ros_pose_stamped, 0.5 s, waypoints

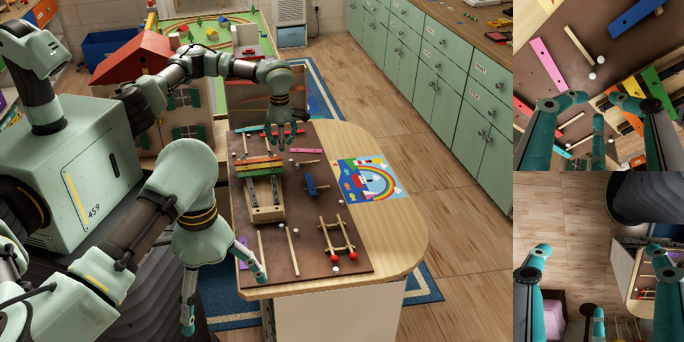R 428 -148 298, 0 0 -100, 0 100 0, 142, tips 0 -82 147, 71 41 147, -71 41 147. L 294 599 88, 0 -2 -100, 34 -94 1, 36, tips 0 26 146, 23 -13 147, -22 -13 147. Base. Camera 701 -541 863, -33 74 -59, 93 35 -7
right_pose: {position: {x: 0.4275, y: -0.1476, z: 0.2984}, orientation: {x: 0.000, y: -1.000, z: 0.001, w: 0.001}}
right_gripper: {position: 0.1421}
right_thumb: {thumb_x: 0.0000, thumb_y: -0.0818, thumb_z: 0.1467}
right_index: {index_x: 0.0707, index_y: 0.0408, index_z: 0.1467}
right_middle: {middle_x: -0.0707, middle_y: 0.0408, middle_z: 0.1467}
left_pose: {position: {x: 0.2945, y: 0.5986, z: 0.0885}, orientation: {x: 0.985, y: 0.174, z: -0.002, w: 0.008}}
left_gripper: {position: 0.0360}
left_thumb: {thumb_x: 0.0000, thumb_y: 0.0259, thumb_z: 0.1464}
left_index: {index_x: 0.0225, index_y: -0.0133, index_z: 0.1466}
left_middle: {middle_x: -0.0223, middle_y: -0.0133, middle_z: 0.1466}
base: {forward: 0.0000, left: 0.0000, turn_left: 0.000}

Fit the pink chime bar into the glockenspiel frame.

right_pose: {position: {x: 0.4271, y: -0.1483, z: 0.2985}, orientation: {x: 0.000, y: -1.000, z: 0.001, w: 0.001}}
left_pose: {position: {x: 0.3536, y: 0.6896, z: 0.0495}, orientation: {x: 0.995, y: 0.095, z: 0.001, w: 0.002}}
left_gripper: {position: 0.0369}
left_thumb: {thumb_x: 0.0000, thumb_y: 0.0265, thumb_z: 0.1464}
